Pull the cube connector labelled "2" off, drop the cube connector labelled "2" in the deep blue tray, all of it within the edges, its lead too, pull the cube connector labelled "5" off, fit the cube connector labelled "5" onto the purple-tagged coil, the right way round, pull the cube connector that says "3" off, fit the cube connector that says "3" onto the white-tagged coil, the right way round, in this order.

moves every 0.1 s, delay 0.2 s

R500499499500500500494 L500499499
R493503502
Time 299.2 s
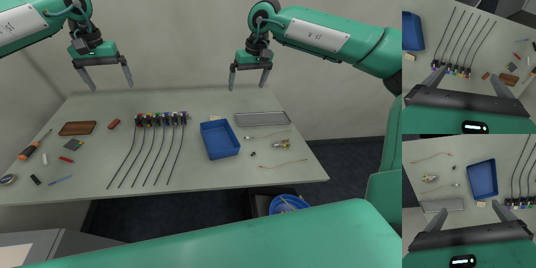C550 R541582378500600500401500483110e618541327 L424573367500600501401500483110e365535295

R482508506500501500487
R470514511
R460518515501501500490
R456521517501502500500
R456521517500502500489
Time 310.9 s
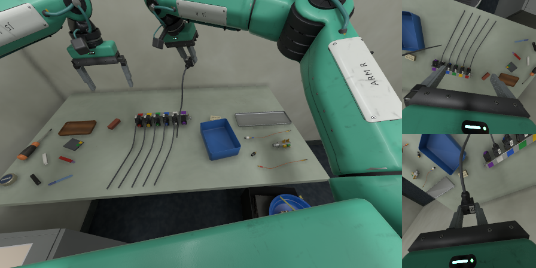C550 R491566403531590529410518540028e554525342 L424573366500600500401500483110e366535295

R544485501505509502500
R548489504504508502500
R550490505504508502500
R551491506504508502500
R551491507504508502500
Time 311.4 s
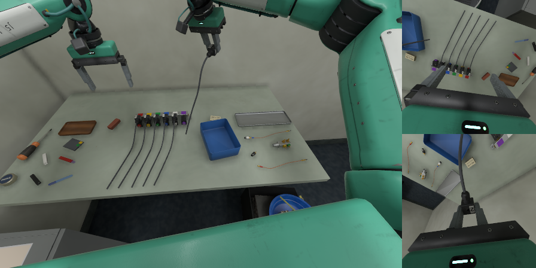C550 R514557404532589532418510556028e573519338 L424573366500600500401500483110e366535295

R546492507504507502500
R540494506504506502500
R533497505503505501500e519501493
R528498504502504501500
R520498502501503500500
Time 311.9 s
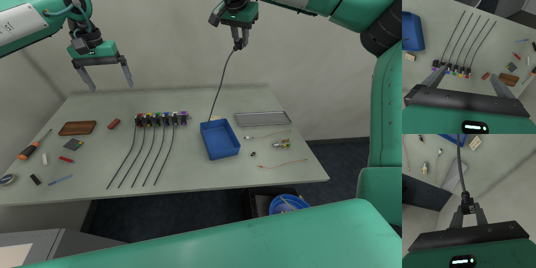C550 R540554408533588534426502567028e594520333 L424573366500600500401500483110e365535295

R514499501501502500500
R507499500
R502499499
hold
hold
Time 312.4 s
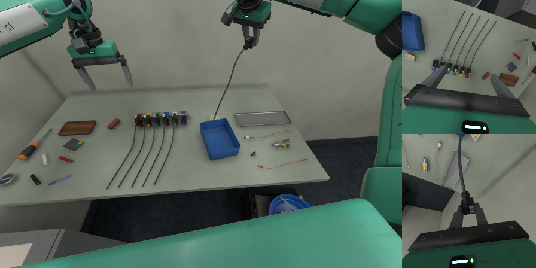C550 R546553409534588534428500570028e598520331 L424573366500600500401500483110e365535295

hold
hold
R498500499
hold
hold
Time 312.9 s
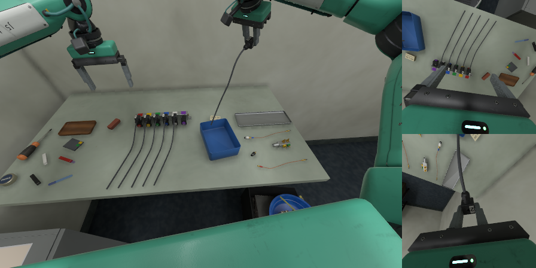C550 R546553409534588534428501570028e598520331 L424573366500600500401500483110e366535295

hold
hold
hold
hold
hold
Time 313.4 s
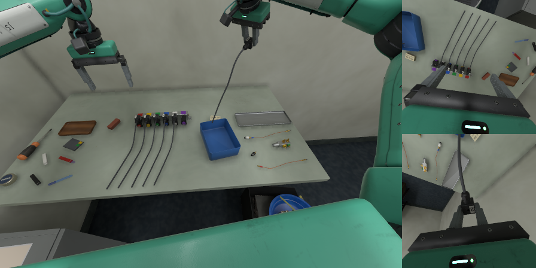C550 R546554409534588534428501570028e598520331 L424573366500600500401500483110e366535295

R495510500
R489523503501500500500
R484536505
R481542504
R480539498501497500500
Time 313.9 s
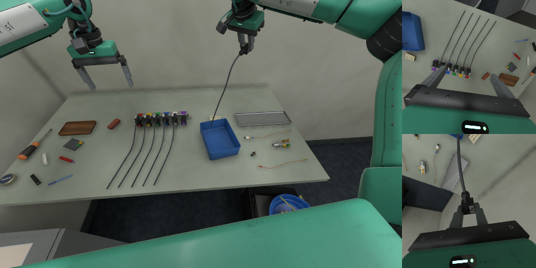C550 R542561411534587535428500570028e597522333 L424573367500600501401500483110e365535295

R481531490501494500500
R484523482501489500500
R486517478500485500500
R487514474500483500500
R487513472500483500500
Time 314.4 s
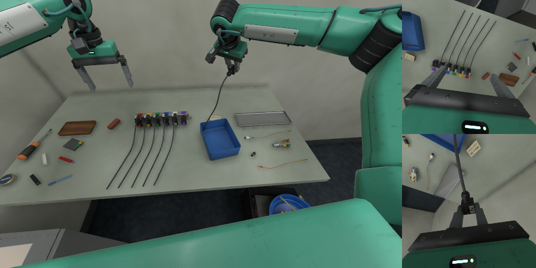C550 R533579407530586540420500560028e595530336 L424573366500600500401500483110e366535295

R488515473499483500500e514504495
R490519476499484501500
R493529479497488501500
R496540481496493501500
R499546487495494502500
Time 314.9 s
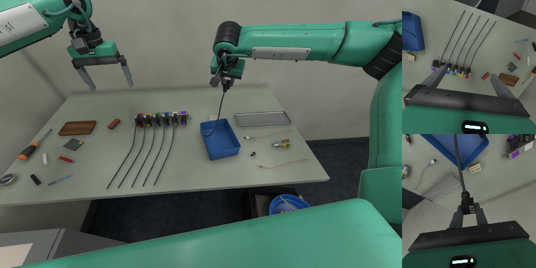C550 R526589394516587547406500533028e603533334 L424573367500600500401500483110e366535295

R501546492495493502500
R501543496495489501500
R501539498496485500500e507519500
R501537500497483500500e507516499
R500536501496482501500
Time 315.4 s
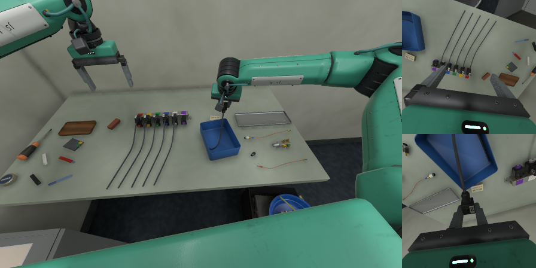C550 R526615389506591540401501514028e608546334 L424573366500600500401500483110e366535295

R498533500495483500500
R496528499495484500500
R494525498495484499500
R493524497494484498500
R492523496494484498500
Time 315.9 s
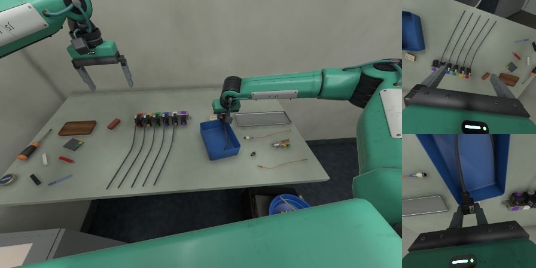C550 R524632389495594533401500484028e609553334 L424573367500600500401500483110e365535295

R493523496494484499500
R495525497495485499500
R496527497497487499500
R497526497499489500500
R499522498501492500500
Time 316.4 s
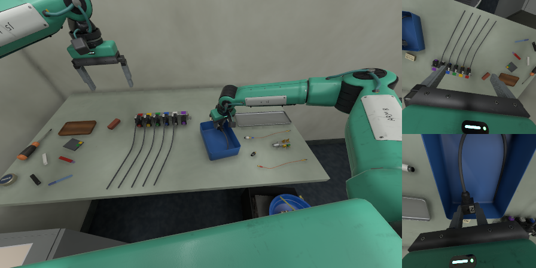C550 R521646388490597520410500456028e605560337 L424573366500600501401500483110e366535295

R501512499501496500500
R500503499
R500499499500500500500
hold
R500499499500500500511
hold
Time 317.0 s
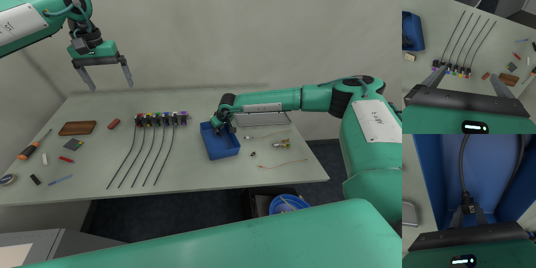C550 R520654388488597519415500447028e604565338 L424573366500600501401500483110e365535295

hold
hold
R501497499 L502501500500500500493
R501488499e499491501 L508508507
R500476499e501485500 L515517515500501500487
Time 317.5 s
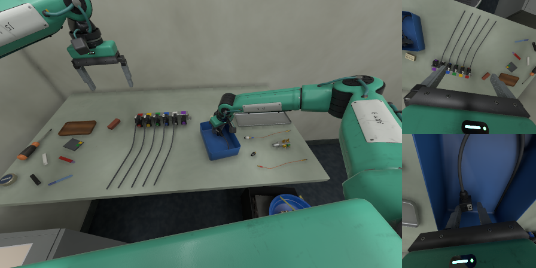C550 R520654388488597519415500447039e604565338 L424573366500600500401500483110e366535295

R500464500 L523525523500502500500
R501456500 L528530529500502500488
R505454499499501499500 L530533530500502500500
R509453499498503499500 L529533530501502500487
R516455499496507499500 L529533531501502500500
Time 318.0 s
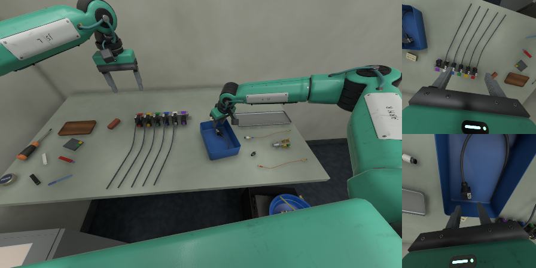C550 R520639388488597520415500447039e606556336 L433583377500600500401500486078e375539305

R521458499494510498500 L529533531501502500488
R524460500494511497500 L530533531501502500500
R524462500494511497500e505482494 L529534531501502500487
R519470500495509498500 L527537528501502500500
R513479499497506499500 L524540525501502500500
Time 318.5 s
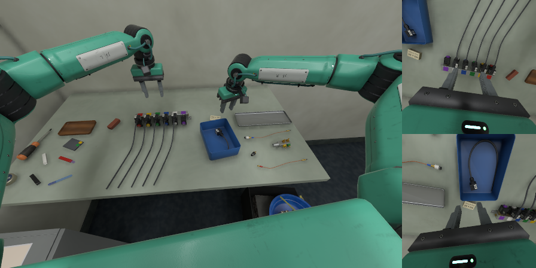C550 R529615388493599513409499459039e612546332 L449602394500600499401500490053e394548318

R506489499498503499500 L517544519
L511547513
L505541506
L501530501501500500497
R499498497 L499515499
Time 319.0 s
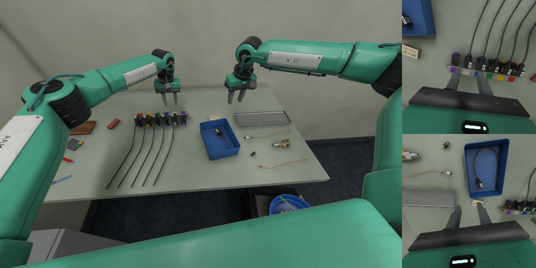C550 R536606388496600508405499469039e613542330 L461625406500600499400500492040e414562326

hold
hold
hold
hold
hold
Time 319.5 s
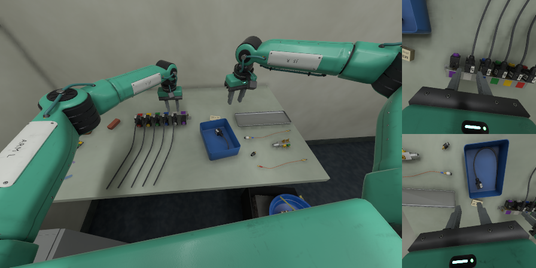C550 R536606388496600508405499468039e613542330 L461634407500600500400499492037e416566326

R499499499
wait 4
L499498497
L498498497
R498498499
hold
hold
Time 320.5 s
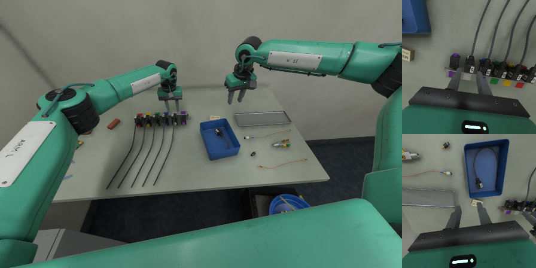C550 R536606388496600508405499468039e613542330 L461634407499600500400499492037e415566326

hold
L499507499
R499499498 L499515501501500499500
L498519502
L498519501501501500500
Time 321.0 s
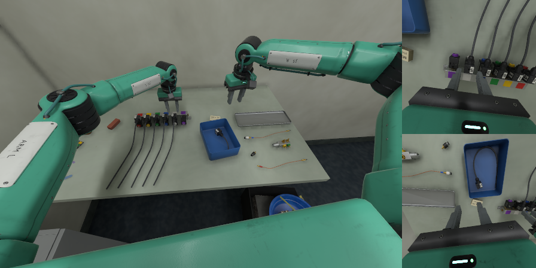C550 R535606388496600508405499468039e613542330 L461636407500600500400500492037e415567326

L499518500
L500515499
L499508498
L499502498
hold
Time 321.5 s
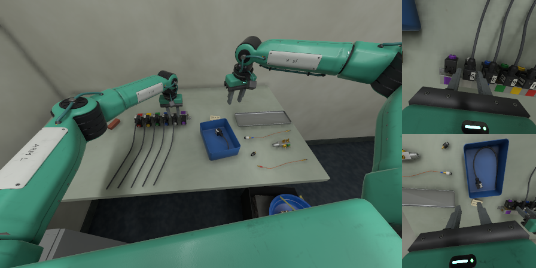C550 R535606388496600508405499468039e613542330 L461646408500600501400500493037e418572326

L500498498500500500463
hold
hold
hold
hold
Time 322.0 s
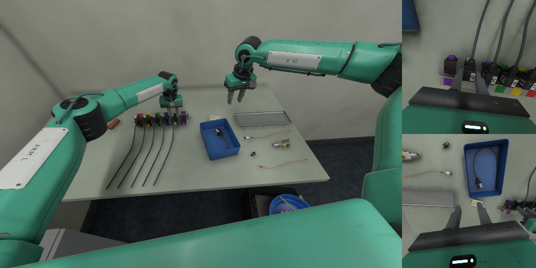C550 R535606388496600508405499468039e613542330 L461646408500600501400500493027e418573326

hold
L499493498
L500487498
L502480498
L508473499
R500497496 L522476500
L531494500
L526508501
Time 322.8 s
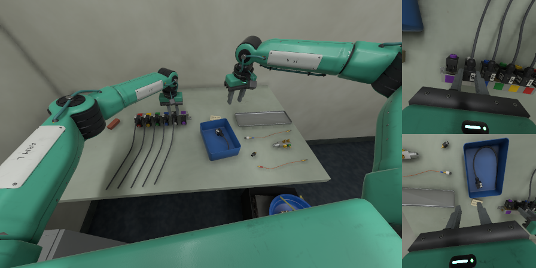C550 R536606388496600508405499468039e614542329 L462640408500600501400500493027e418570325

L515512501
L504508500
L499501498
hold
hold
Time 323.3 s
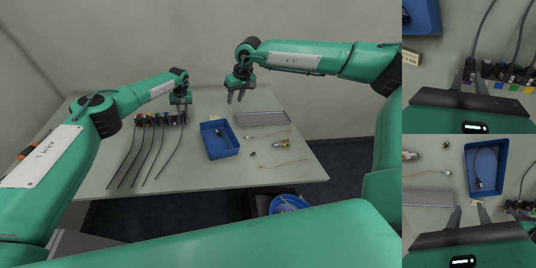C550 R535606388496600508405499468039e613542330 L473642409500600500400500493027e429571327

hold
hold
L499504498
L499508498
L499506498
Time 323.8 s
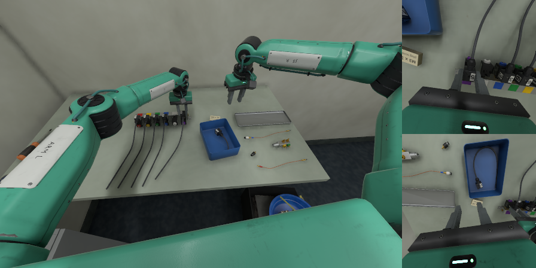C550 R535606388496600508405499468039e613542330 L473642409500600501400500493027e429572327

hold
hold
L500507498
L500512498
L500514498
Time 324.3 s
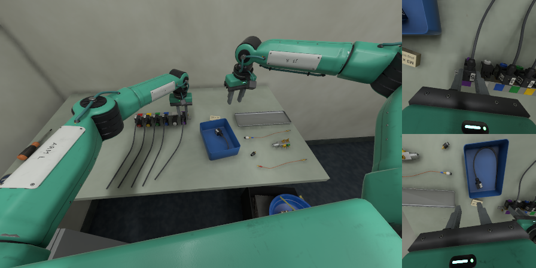C550 R535606388496600508405499468039e613542330 L473644409500600501400500493027e430573327

L500515498
L499515499
hold
L500507498
L499502498
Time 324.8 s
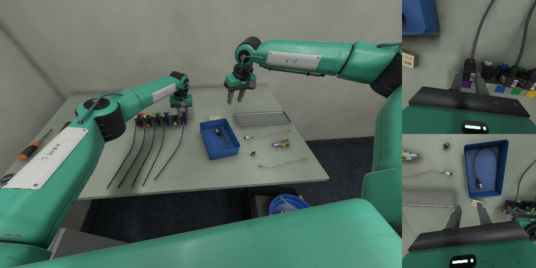C550 R535606389496600508405499469039e613542331 L473646410500600501400500493027e431574328

L500499498
L500497498
L500496498
hold
hold
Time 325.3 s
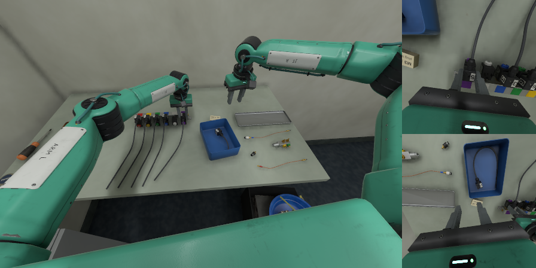C550 R535606388496600508405499468039e613542330 L473646409500600501400500493027e430574327

L500496498500500500510
hold
L499497498
hold
L499494498
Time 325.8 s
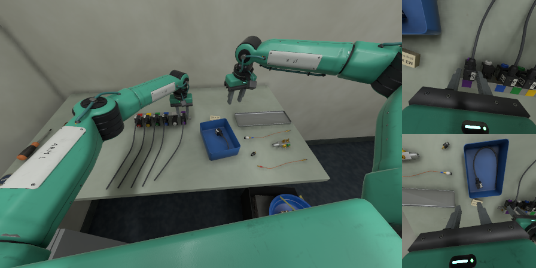C550 R535606388496600508405499468039e613542330 L473645409500600501400500493037e429573327

L499482498
L491475497
L477479496
L462488495
L452495494
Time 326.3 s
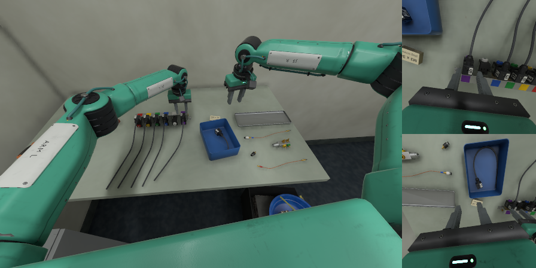C550 R535606388496600508405499468039e613542330 L470638409499600501400499493037e426570327

L453499495
L463500495e478497495
L478499496
hold
hold
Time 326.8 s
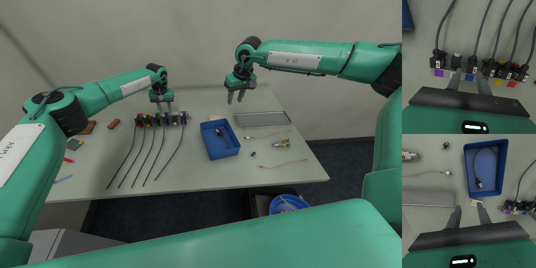C550 R536606388496600508405499468039e614542330 L449637407500600501400500493037e408567324

hold
hold
L498510499
L498519499500499500500
L499522499
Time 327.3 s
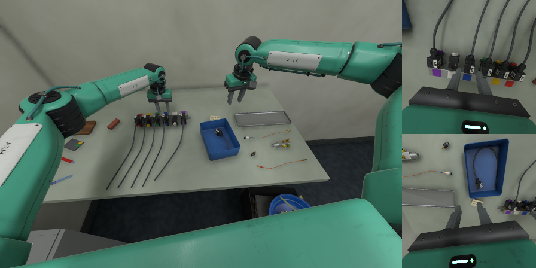C550 R535606388496600508405499468039e613542330 L448638407500600501400500493037e407567324

L499519499
L499512498
hold
hold
L499499499501500500463
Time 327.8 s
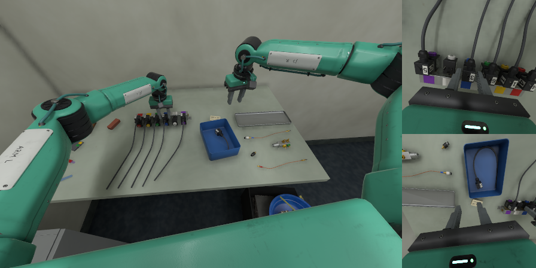C550 R535606388496600508405499468039e613542330 L448647407500600500400500492037e409572324

L499499499
L499499498500500500500
hold
L499499498
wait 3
L499493498
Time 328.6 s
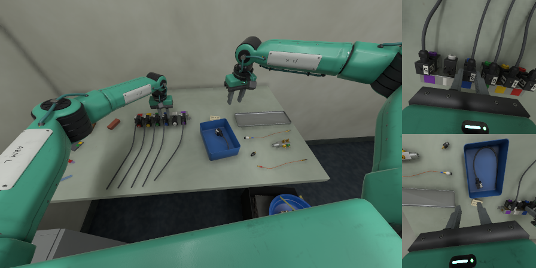C550 R535606388496600508405499468039e613542330 L448647407500600501400500492027e408572324

L499487498
L501479498
L506472499
L520475500
L532494499
L527508502
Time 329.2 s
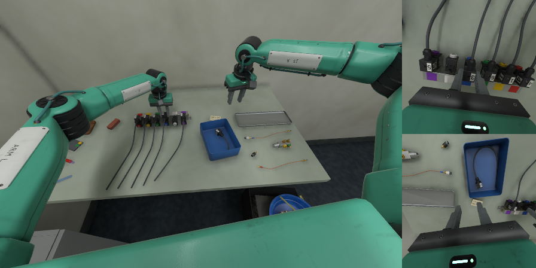C550 R536606388496600508405499468039e614542329 L450639407500600501400500492027e410568324

L515512502
L505508500
L500501497
L499498497
hold
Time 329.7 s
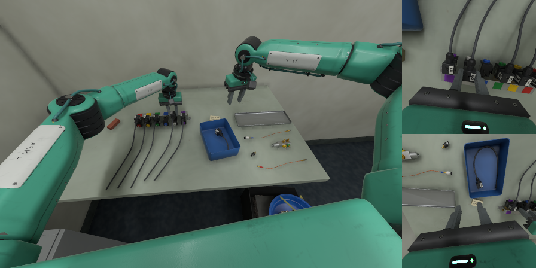C550 R535607388496600508405499469039e613542329 L460643408499600501400499492027e417570325

hold
L501501499
L501502499
L500504498
L499506498
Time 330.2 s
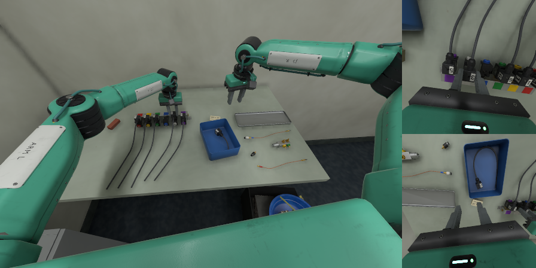C550 R535606388496600508405499468039e613542330 L460643408499600501400499492027e418571326

L499505498
hold
hold
L499500498
L499496498
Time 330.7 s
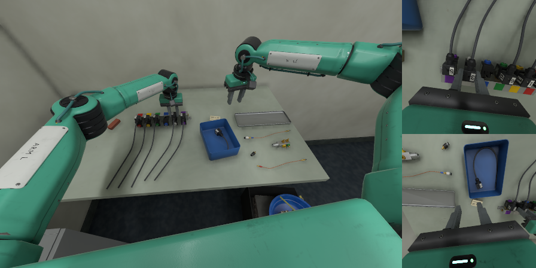C550 R535606389496600508405499468039e613542330 L461644409499600501400499492027e419571327

L499495498
hold
hold
hold
L499500498
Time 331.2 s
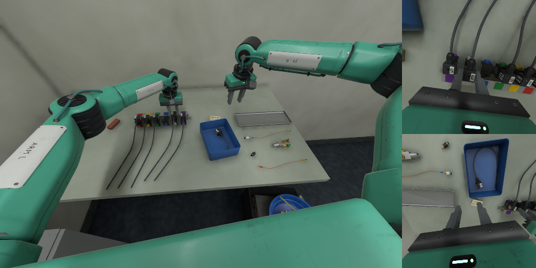C550 R535606388496600508405499468039e613542330 L461643408499600501400499492027e418571326

L499502498
L499504498
L499505498
L499504498
hold
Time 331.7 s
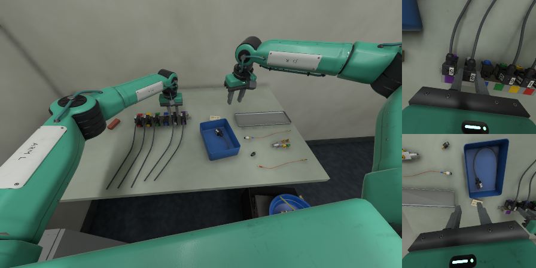C550 R535606388496600508405499468039e613542330 L461644408499600501400499492027e418571326

hold
L500507498
L500511498
L500513498
L499516498
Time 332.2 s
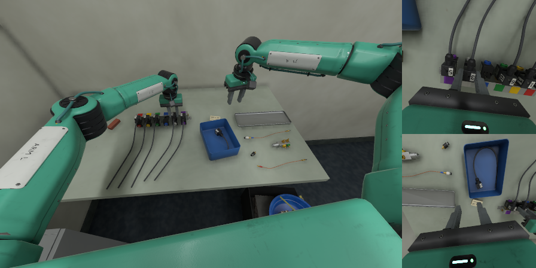C550 R535606388496600508405499468039e613542330 L460645408499600501400499492027e418572326

hold
hold
L500507498
L500502498
L500499498
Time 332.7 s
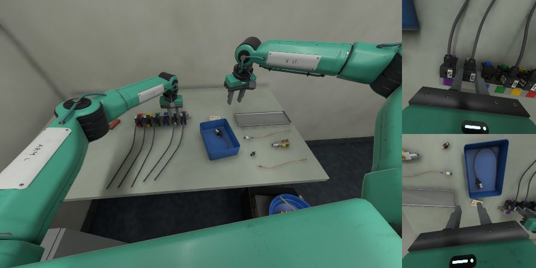C550 R535606389496600508405499468039e613542331 L460647409499600501400499492027e419573327

L500497498
L500496498
hold
hold
L500496498500500500510
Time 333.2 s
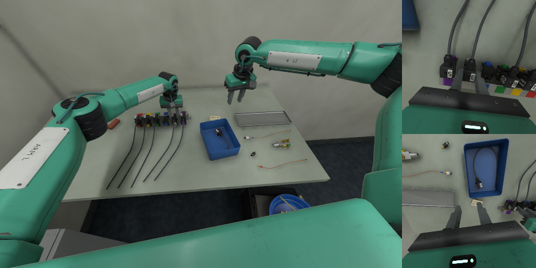C550 R535606388496600508405499468039e613542330 L461647408499600501400499492027e418573326

hold
hold
hold
L498493498
L498481498
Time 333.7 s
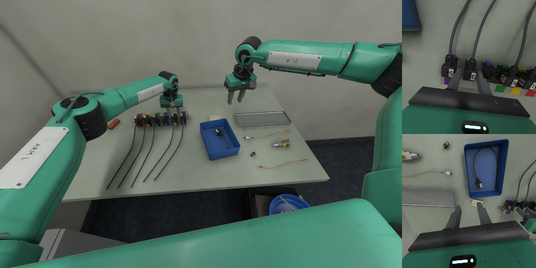C550 R535606388496600508405499468039e613542330 L461646408499600501400499492037e418572326

L499468497
L500459494
L500454491
L499452487
L500457485
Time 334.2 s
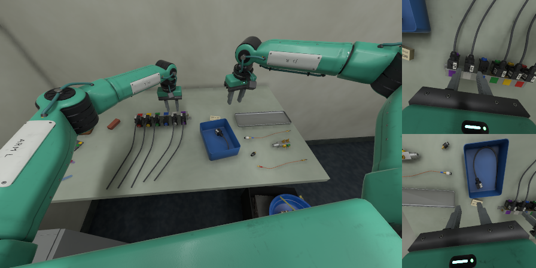C550 R535606388496600508405499468039e613542330 L461628406499600501400499492037e413563325

L500467488
L500479492
L499491496
hold
hold
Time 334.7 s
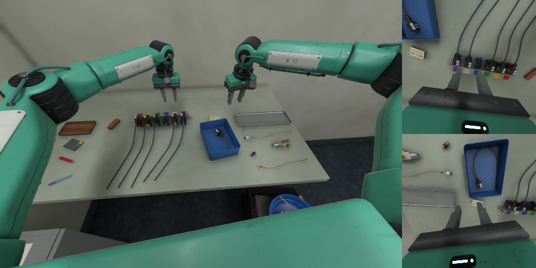C550 R535606388496600508405499468039e613542330 L461613402499600501400499492037e408554324

L499499498
hold
hold
hold
hold
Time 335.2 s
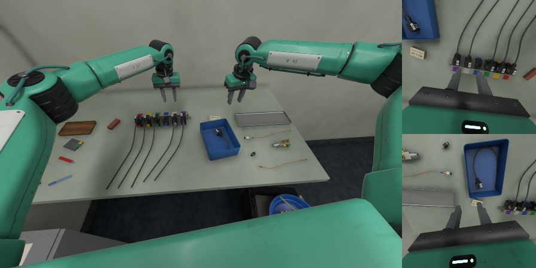C550 R535606388496600508405499468039e613542330 L461613402499600501400499492037e408554324

hold
hold
hold
hold
hold
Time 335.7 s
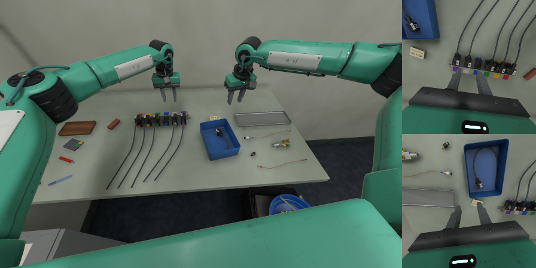C550 R535606388496600508405499468039e613542330 L461613402499600501400499492037e408554324

done
